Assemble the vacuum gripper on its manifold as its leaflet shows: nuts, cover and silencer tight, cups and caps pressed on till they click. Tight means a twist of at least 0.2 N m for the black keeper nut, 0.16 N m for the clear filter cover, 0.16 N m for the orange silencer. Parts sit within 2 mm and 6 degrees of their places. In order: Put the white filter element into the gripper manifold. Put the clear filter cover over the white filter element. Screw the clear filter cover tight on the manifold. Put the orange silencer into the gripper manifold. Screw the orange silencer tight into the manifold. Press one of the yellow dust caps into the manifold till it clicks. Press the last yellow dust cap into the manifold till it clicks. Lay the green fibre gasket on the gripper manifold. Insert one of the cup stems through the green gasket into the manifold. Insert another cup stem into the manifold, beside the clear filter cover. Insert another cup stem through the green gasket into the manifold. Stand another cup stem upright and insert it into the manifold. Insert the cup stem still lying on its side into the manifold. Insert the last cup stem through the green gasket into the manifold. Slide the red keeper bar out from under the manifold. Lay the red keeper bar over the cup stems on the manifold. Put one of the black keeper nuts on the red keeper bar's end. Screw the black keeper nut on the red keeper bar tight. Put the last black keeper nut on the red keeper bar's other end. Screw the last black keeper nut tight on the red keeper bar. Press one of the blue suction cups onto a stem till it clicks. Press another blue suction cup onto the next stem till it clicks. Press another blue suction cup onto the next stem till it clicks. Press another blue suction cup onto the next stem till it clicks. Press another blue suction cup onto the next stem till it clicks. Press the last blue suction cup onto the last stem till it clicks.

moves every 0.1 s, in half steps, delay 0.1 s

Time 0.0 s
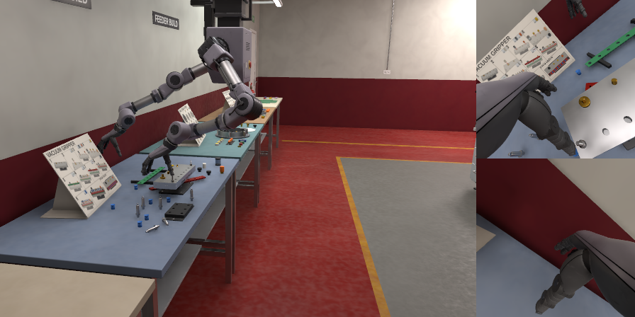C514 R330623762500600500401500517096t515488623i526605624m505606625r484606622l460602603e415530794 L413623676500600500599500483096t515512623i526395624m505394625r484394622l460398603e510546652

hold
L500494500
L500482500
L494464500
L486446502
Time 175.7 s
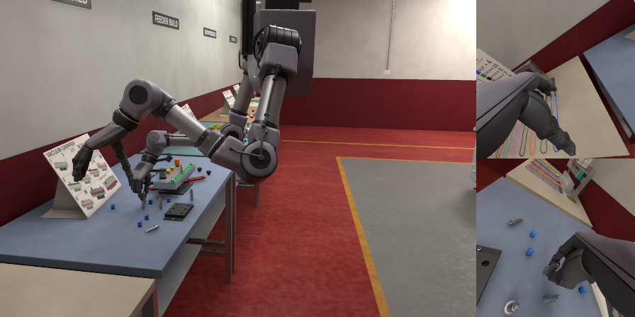C514 R405633634500600500443500418000t514536624i521556626m505544567r489540559l473538554e493574649 L417570488500600500600500509096t515512623i526395624m505394625r484394622l460398603e511563493

R546430606500562500500m500500497r500501498l500501498
R547430607499564499500
R548430609499566499500
R547442607501564499500m500501499r500502499l500501498
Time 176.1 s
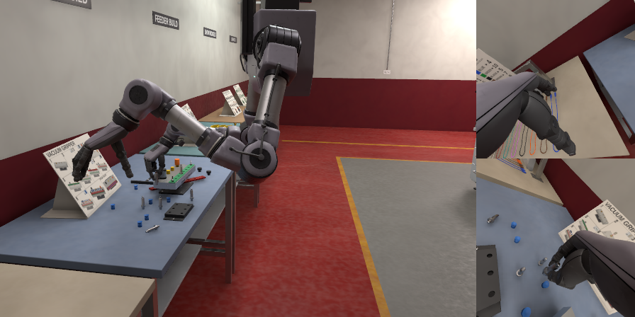C514 R415619655500600500413500451000t514536624i521556626m505544564r488541556l473539552e513576665 L417570488500600500600500509096t515512623i526395624m505394625r484394622l460398603e511563493

R543462600500562500500
R543492597500560500500
R543518597500558500500
R536540582501548501500
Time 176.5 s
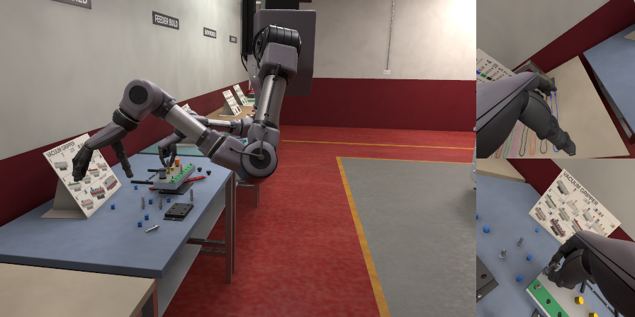C514 R424613676500600499400500492000t514536624i521556626m505545563r488543555l472540551e527569683 L417570488500600500600500509096t515512623i526395624m505394625r484394622l460398603e511563493

R528550564503538500500
R519544540501524499500
R508528517500512500500
R503514506
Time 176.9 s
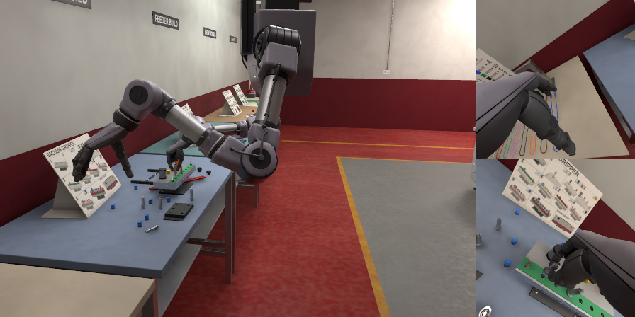C514 R429622687500600499401500516000t514536624i521556626m505545563r488543555l472540551e534566688 L417570488500600500600500509096t515512623i526395624m505394625r484394622l460398603e511563493

hold
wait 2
R499500501
R497504503
R497506503
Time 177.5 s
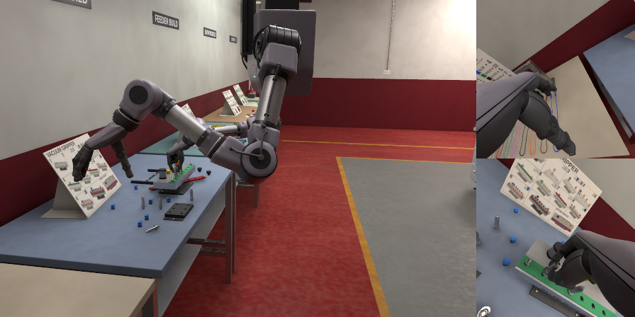C514 R429623688500600500401500517000t514536624i521556626m505545563r488543555l472540551e534566688 L417570488500600500600500509096t515512623i526395624m505394625r484394622l460398603e511563493

R499508501
R500510500
R500510500
R500508500
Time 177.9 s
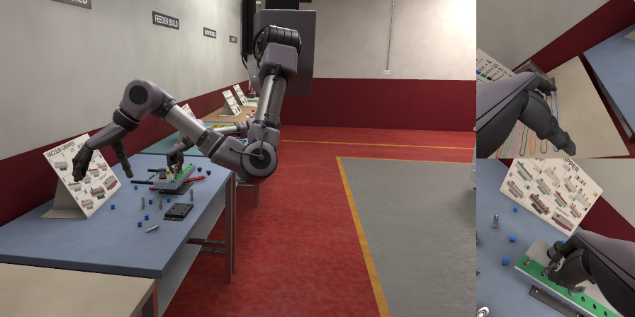C514 R429625688500600500401500517000t514536624i521556626m505545563r488543555l472540551e534566687 L417570488500600500600500509096t515512623i526395624m505394625r484394622l460398603e511563493

R500508500
R500510500
R501510499
R500508500t503510498
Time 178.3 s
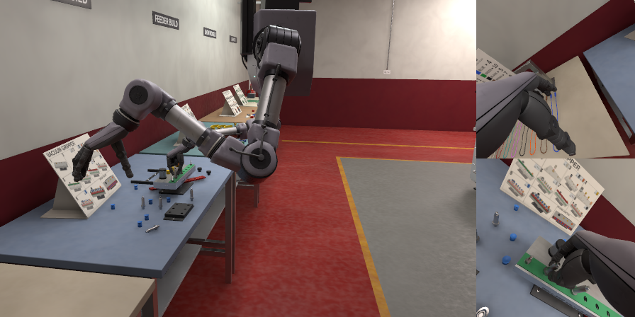C514 R429626688500600500401500517000t514536624i521556626m505545563r488543555l472540551e534567686 L417570488500600500600500509096t515512623i526395624m505394625r484394622l460398603e511563493

hold
R500500500
hold
hold
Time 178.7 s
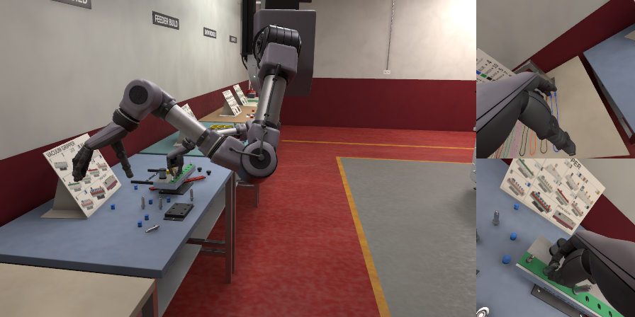C514 R429627688500600500401500517000t514536625i521556626m505545563r488543555l472540551e534567685 L417570488500600500600500509096t515512623i526395624m505394625r484394622l460398603e511563493

hold
Rt503507497i499492497
R500500500500498500500t501503499i500497499
R500500500500496500500t500499500i500501500
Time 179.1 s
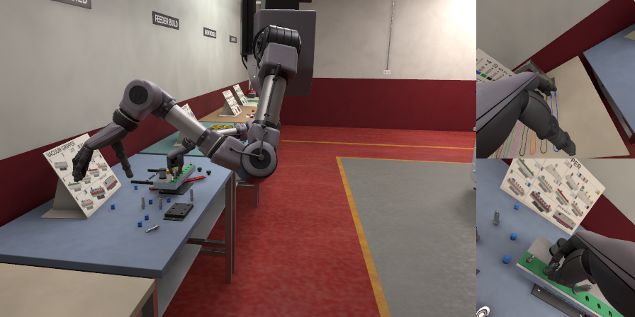C514 R429627688500600500401500517000t514537625i521557626m505545563r488543555l472540551e534567685 L417570488500600500600500509096t515512623i526395624m505394625r484394622l460398603e511563493

R499498501500494500500
R500498500500494500500t500499500i500501500
R500500500500494500500t500499500
Rt500497500i500502500
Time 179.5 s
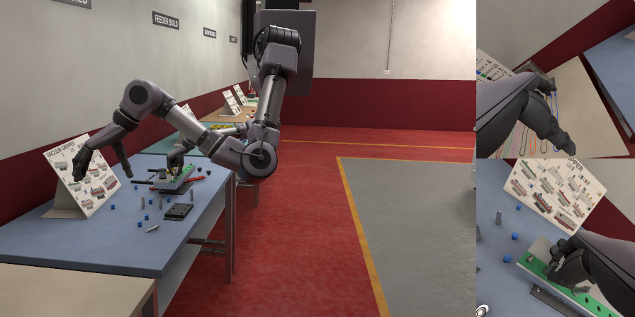C514 R429627688500600500401500514002t514535625i521558626m505545563r488543555l472540551e534567686 L417570488500600500600500509096t515512623i526395624m505394625r484394622l460398603e511563493

R500498500500496500500t500494500i500505500m500499503r500499502l500499502
R500492500m500500506r500499505l500499504
R500484500m500500506r500499506l500499505
R497472497t501499500m500500506r500499505l500499505
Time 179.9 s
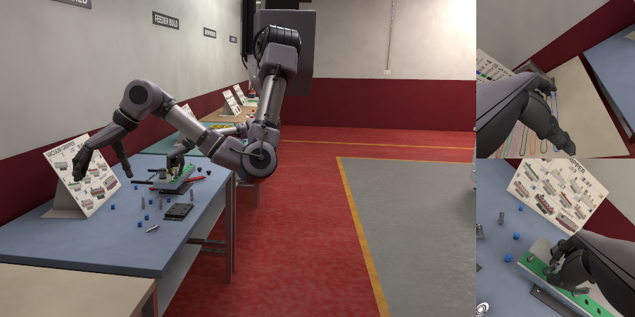C514 R429627688500600500401500511009t514530625i522562626m505544566r488542557l473539552e534566687 L417570488500600500600500509096t515512623i526395624m505394625r484394622l460398603e511563493

R495460491500498500500t501501500m500499505r500499505l500499504
R484454474500494500500t500498500i500502500m500499504r500498504l500499504
R471458455500492500500t500498500m500500503r500499503
R455474430500488500500
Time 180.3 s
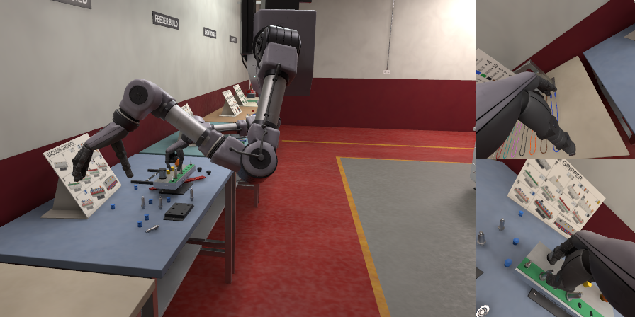C514 R428621687500600500400500510010t515529625i522564626m505544572r489541563l473538558e533565689 L417570488500600500600500509096t515512623i526395624m505394625r484394622l460398603e511563493

R444496412500484500500m500500501r500500501
R437518399500482500500
R433532395500482500500
R435542397501482499500
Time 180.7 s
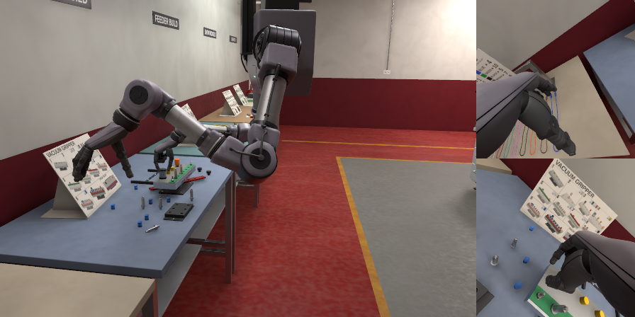C514 R417618669500600500400500499013t515527625i522565626m505544574r489540566l473538560e522574670 L417570488500600500600500510096t515512623i526395624m505394625r484394622l460398603e511564493

R437546402500482500500
R447544415500484500500
R459542431500488500500
R474532458500492500500
